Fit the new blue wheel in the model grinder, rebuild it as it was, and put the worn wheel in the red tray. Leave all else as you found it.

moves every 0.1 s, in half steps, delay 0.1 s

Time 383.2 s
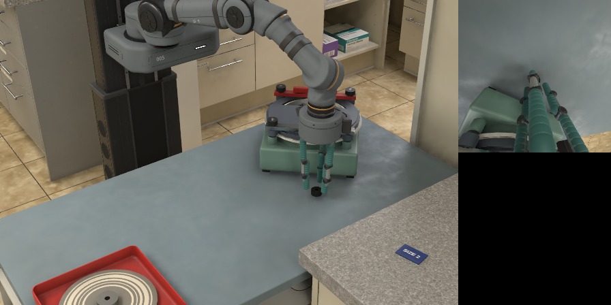C532 R550741595500600500461500408037e509642630

R500520502
R500510502
hold
hold
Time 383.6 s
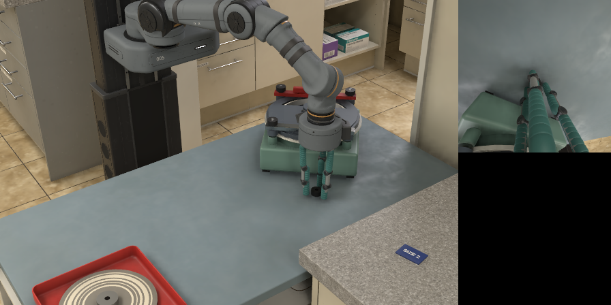C532 R550744596500600500461500408037e509645629

R500500500500500500485
hold
hold
hold
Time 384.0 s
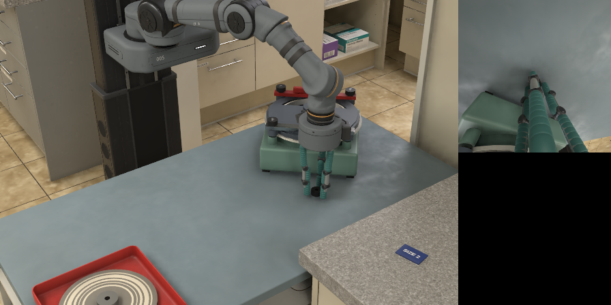C532 R550744596500600500461500408026e509645629

hold
hold
R500500500500500500495
hold
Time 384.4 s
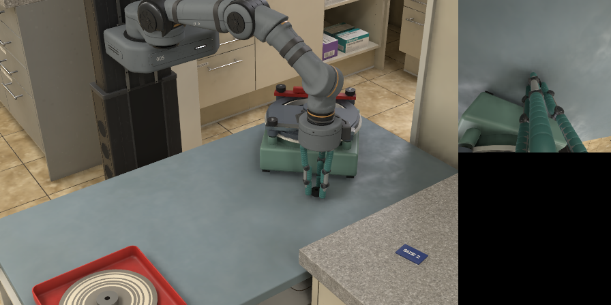C532 R550744596500600500461500408026e509645629

hold
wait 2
R502476502502464500500
R505448503502426500500
R508418509500412500500
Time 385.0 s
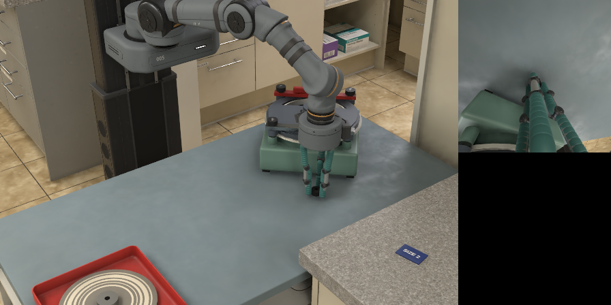C532 R550741596500600500478500402025e509642630

R511402514500412500500
R514392518500410500500
R517392521502410502500
R522396526500410502500
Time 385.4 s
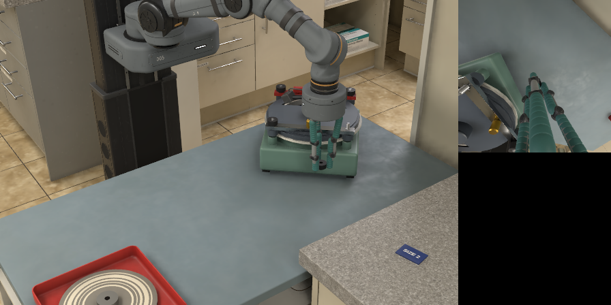C532 R552723598501600499535499406025e507632633

R530402535500410502500
R544416552500410502500
R555436566500410502500
R559454569500410502500
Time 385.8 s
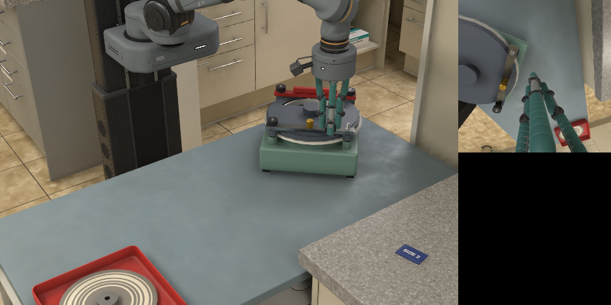C532 R560700608501600500590499456025e513623643

R554470564500416500500
R538492545502438500500
R521510524502462500500
R510512508500482500500
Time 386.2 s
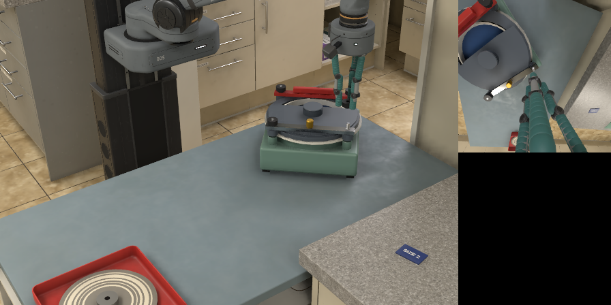C532 R569695619500600500600500505025e518623648

hold
hold
hold
hold
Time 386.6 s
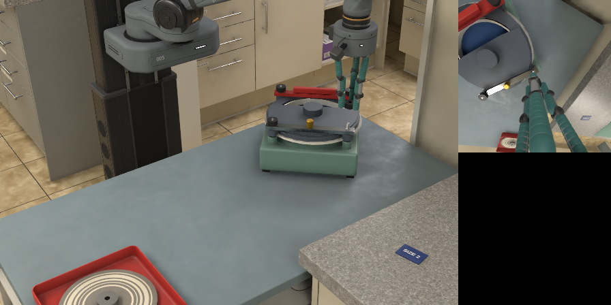C532 R571697620500600500599500513025e519624649

R500520500
R498540500
R498548500
R500542500e496518493
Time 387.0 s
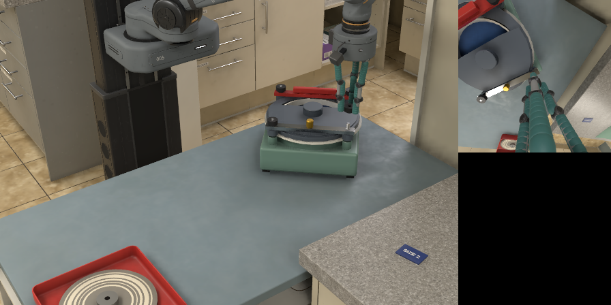C532 R570702620500600500599501512025e519626648

R500530500
R500518500
R500510500
R500508500
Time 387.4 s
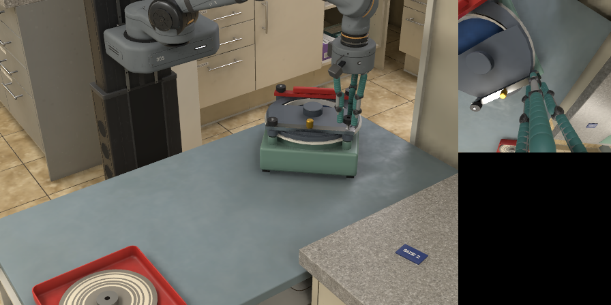C532 R570708620500600500599500512025e519628648

hold
R500502500
hold
hold
R500506500
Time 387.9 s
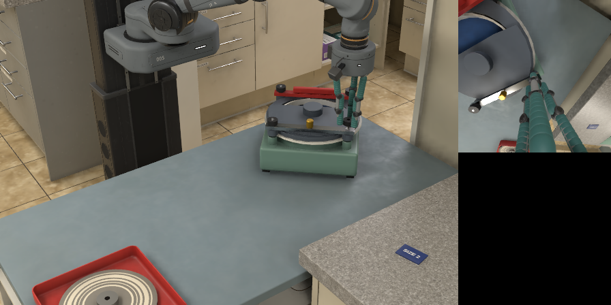C532 R570709620500600500599500512025e519628647

R500512500
R500514500
R500510500502508500500
R500504502500550500500
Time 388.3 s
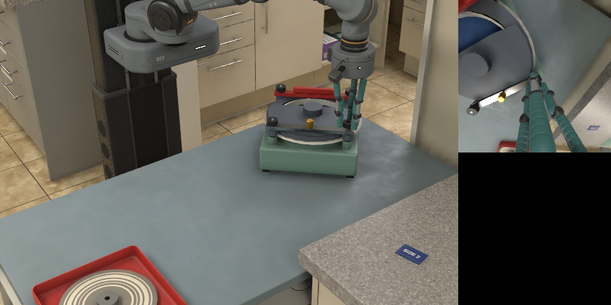C532 R570711620500600500599500512025e519629647

R500504502500594500500
R502504502500616500500
R502504502500622500500
R502504502500622500500
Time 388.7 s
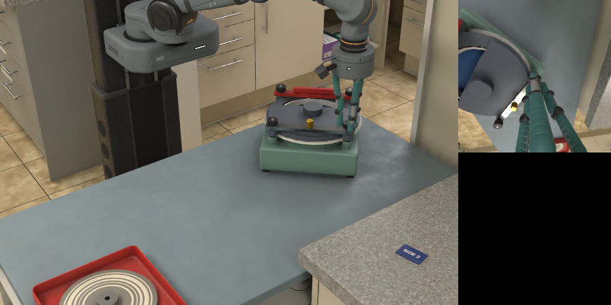C532 R570711620500600500590500457025e519629647

R502504502500622500500e500506498
R500502502500622500500
R500502502500622500500
R500502502500622502500
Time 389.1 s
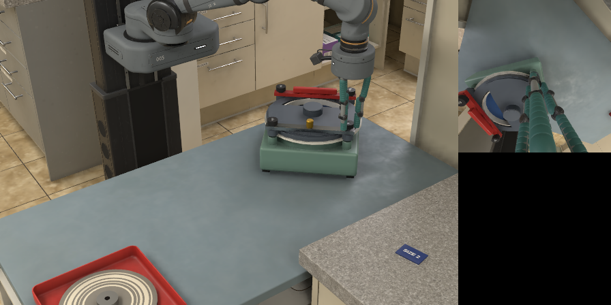C532 R571711620501600500522500403025e519629647

R500502502500622502500
R500502502500622502500e500510498
R500502502500620500500
R500502502500620500500
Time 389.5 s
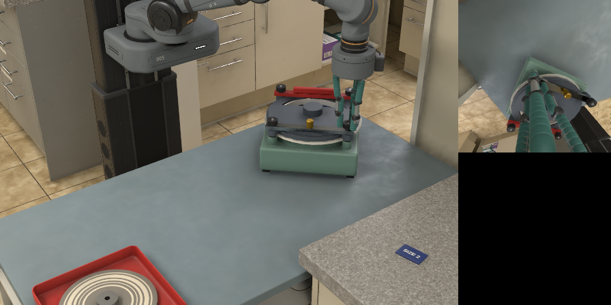C532 R571711620500600500429500430025e519630647

R500502502500622502500
R500502502500622502500
R498502502498620500500
R498500502498620500500
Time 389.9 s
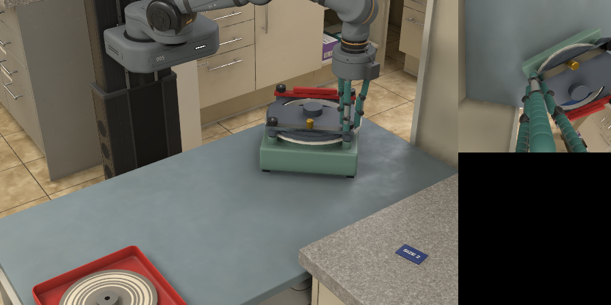C532 R571711620500600500401500512025e519630647

R498500502500622502500e500508498
R498500502500622502500
R498500502500620500500
R499500504500620500500
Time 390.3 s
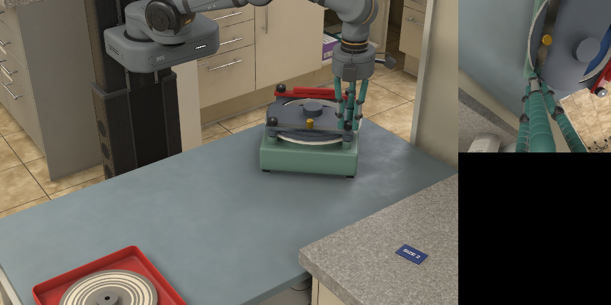C532 R571711620500600500447500585025e518631646

R501500504500614502510
R501500504500572502508
R500500502500526500500
hold
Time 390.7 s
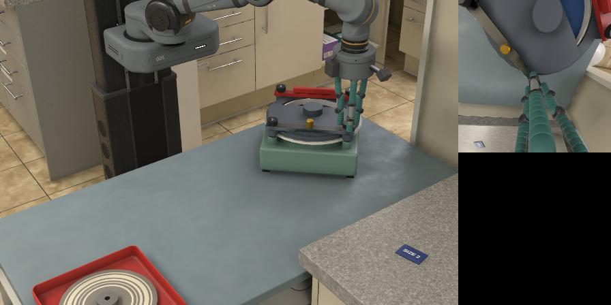C532 R571711620500600500509500600034e519631647

R498500498500492500500
R500500498500450500500
R500500500500404500500e500504500
R500500500500382500500
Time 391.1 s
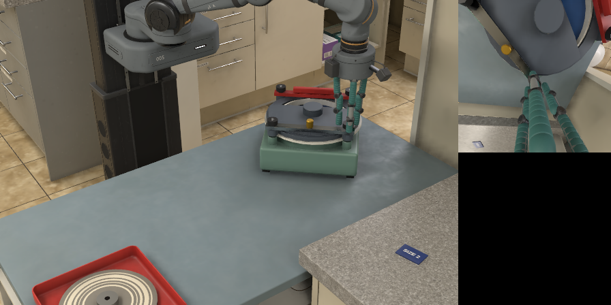C532 R571711620500600500495500600033e519631647

R500500500500380500500
R500498500502380500500
R500500500502378500500
R500500500500378500500
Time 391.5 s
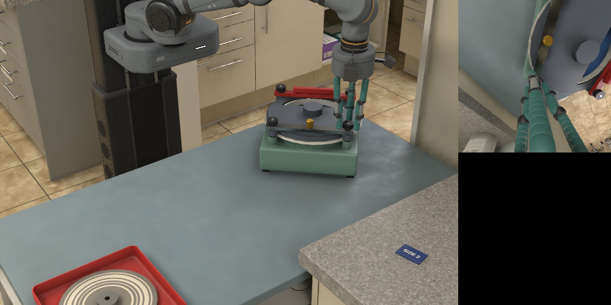C532 R571711620500600500420500560033e519631647

R500500500500380500500
R500500500502380500500
R500500500502380500500
R500500500502380500500
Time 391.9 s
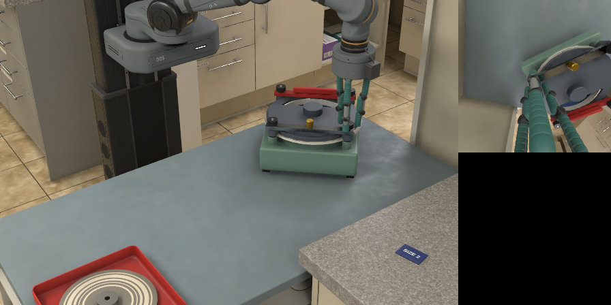C532 R571711620500600500407500464033e519629647

R500500500500378500500e498506498
R500500500500378500500
R500500500502380500500
R500500500502380500500
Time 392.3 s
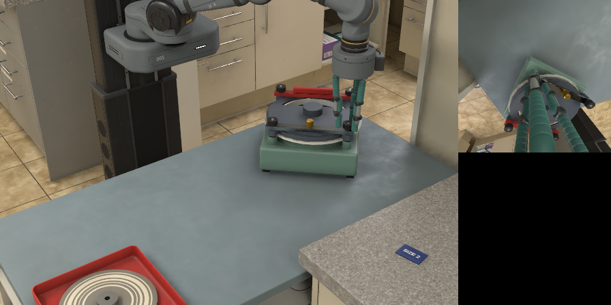C532 R571711620500600500470500404033e519630647

R500500500500380500500
R500500500500380500500
R500500500502380500500
R500500500502378500500
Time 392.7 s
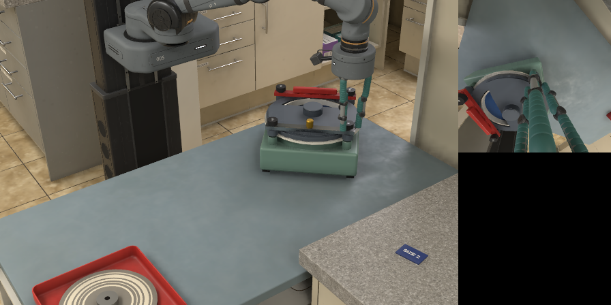C532 R571711620500600500556500417033e519629647

R500500500500378500500
R500500500500380500500
R500500500500388500488
R500500500500428500500
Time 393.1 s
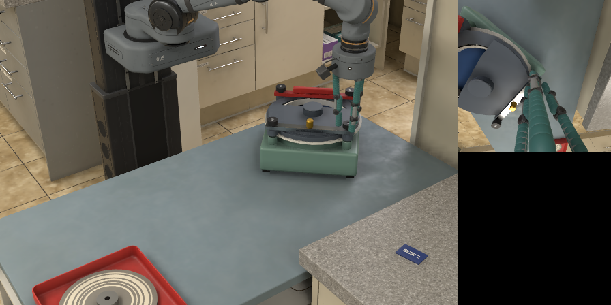C532 R571711620500600500598500481033e519629647

hold
hold
hold
hold
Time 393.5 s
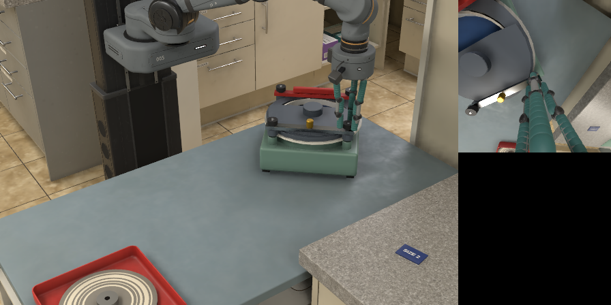C532 R571711620500600500599500513026e519628647

R500500502500508500495
R501500504500550500500e498508498
R501500504500594500500
R500500502500616500500
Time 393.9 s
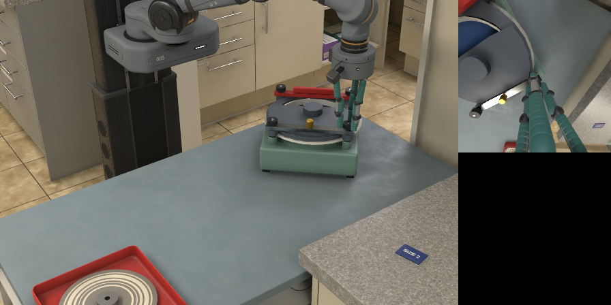C532 R570711620500600500599500488025e519629647

R500500502500622500500
R500500502500622500500
R500500502500622500500
R502500502500622500500
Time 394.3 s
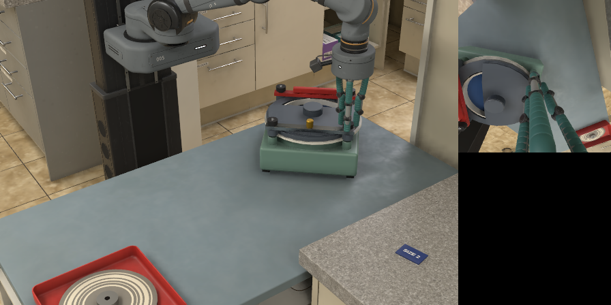C532 R570711620500600500553500415025e519629647

R502500502498620500500e500506500
R500500502498620500500
R500500502500620500500
R500500502500622500500
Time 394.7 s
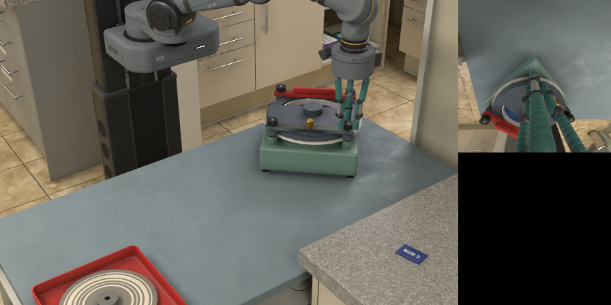C532 R571711620500600500477500403025e519630647

R500500502500622500500
R500500502500620500500
R500500502500620500500
R500500502500622500500e499510496
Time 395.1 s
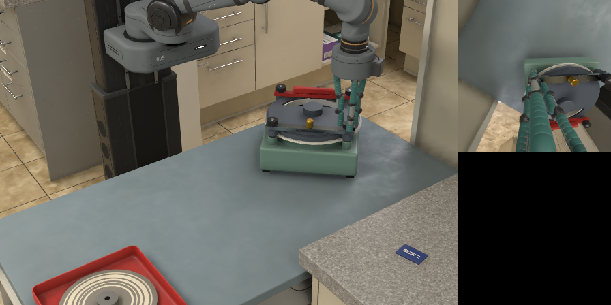C532 R571711620500600500410500457025e519629647

R500500502500622502500
R500500502500620502500
R500500502498620500500
R498500502498622500500
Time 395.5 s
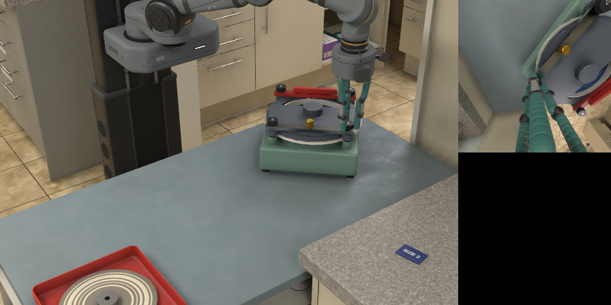C532 R571711620500600500415500553025e518631647

R498500502500622502500
R498500502500620502500
R498500502500612502510
R498500502500572500508
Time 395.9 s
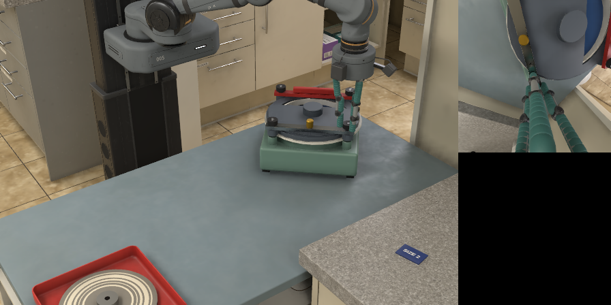C532 R571711620500600500488500599025e518631646

hold
R498502498498504502500
hold
hold
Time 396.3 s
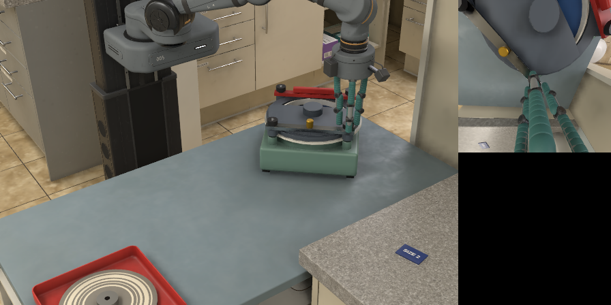C532 R571712620500600500510500600033e519631647

hold
hold
hold
R500500500502450500500e498502498
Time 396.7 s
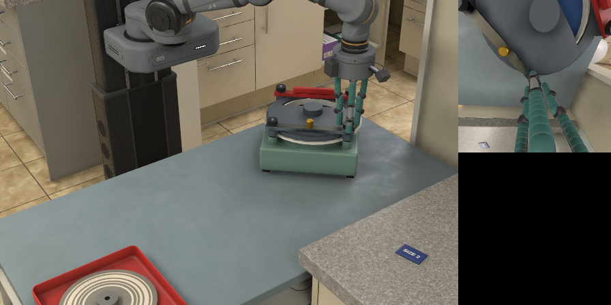C532 R571712620500600500510500600034e519631647

R500500500502400500500
R500500500500380500500
R500498500500380500500
R500500500502380500500
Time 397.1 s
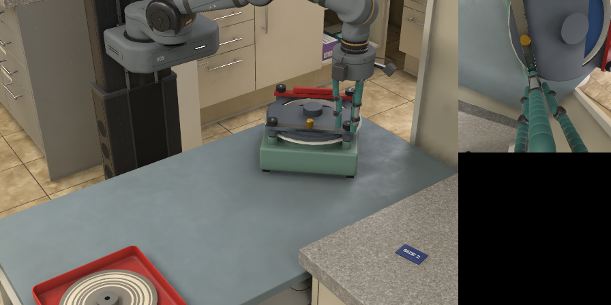C532 R571712620500600500444500583033e519630647

R500500500502380500500e498502498
R500500500502378500500
R500500500502378500500
R500500500500380498500
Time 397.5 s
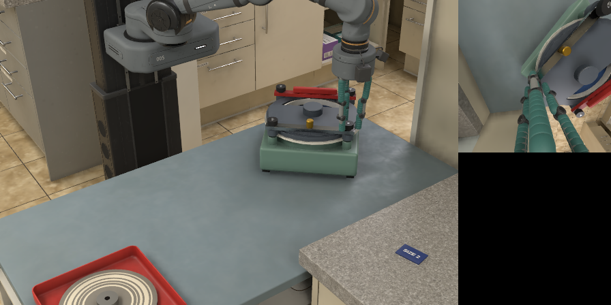C532 R571711620500600500400500508033e519630647

R500500500500380498500
R498500500502380500500
R500500500502380500500
R502500500500378500500
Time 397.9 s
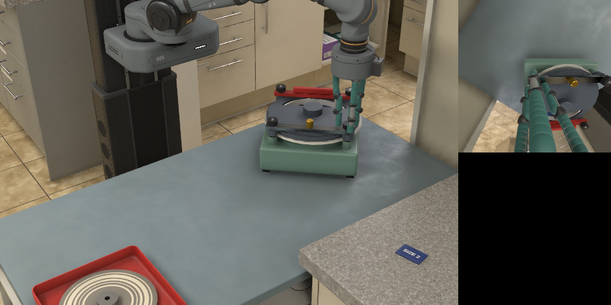C532 R570712620500600500432500427033e519629647

R500500500500378500500e500504500
R498500502500380500500
R500500500500380500500
R500498500500380500500
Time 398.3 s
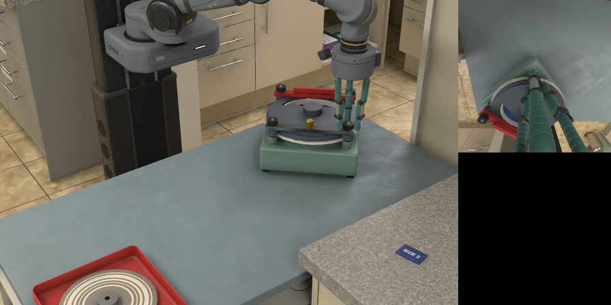C532 R571712620501600500515500401033e519629647

R500500500502380502500
R500500500502380502500
R500502500500378500500
R500500500500378498500
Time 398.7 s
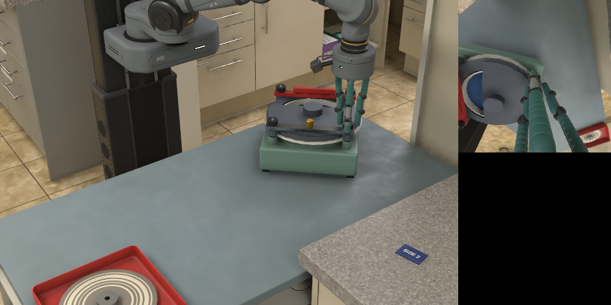C532 R571711620500600501580500440033e519629647

R500500500500388500488
R500500498500430500500
R500500500500474500500
hold
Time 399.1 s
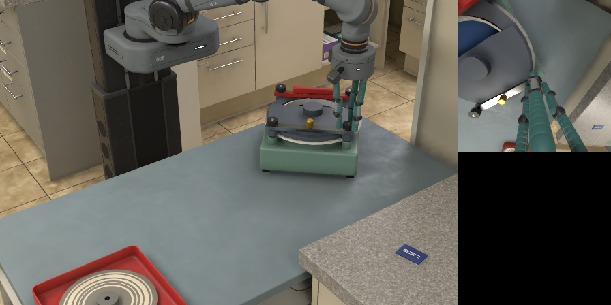C532 R571712620500600500599500511028e519629647

hold
hold
R499500504500510500495
R499500504500550500500e500506498
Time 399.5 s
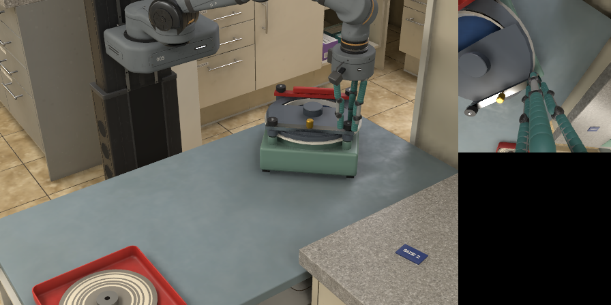C532 R571712620500600500599500513026e519629647

R499500504500594500500
R501500504500618500500
R501500504500622500500
R501500504500622500500
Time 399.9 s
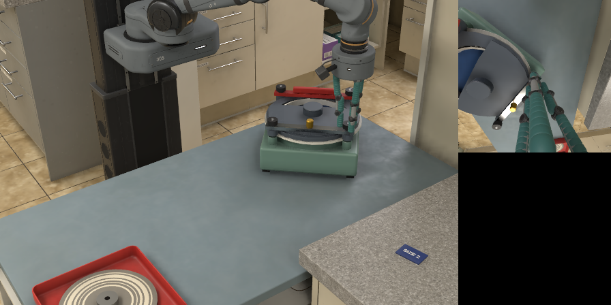C532 R571712620500600499585499447025e519629647

R501500504500622500500
R501500504500624500500e500508498
R501500504500622500500
R501500504500622500500
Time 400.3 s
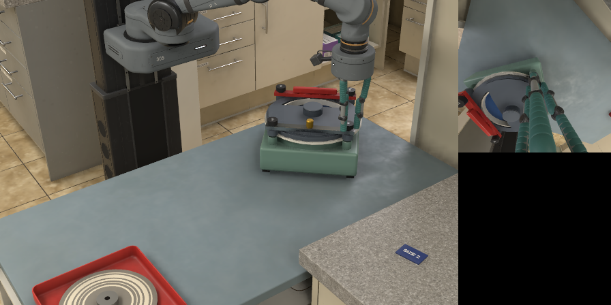C532 R570712620500600500511500401025e519630647

R501500504500622500500
R503500504500622500500
R502500502500622500500
R502500502500622500500
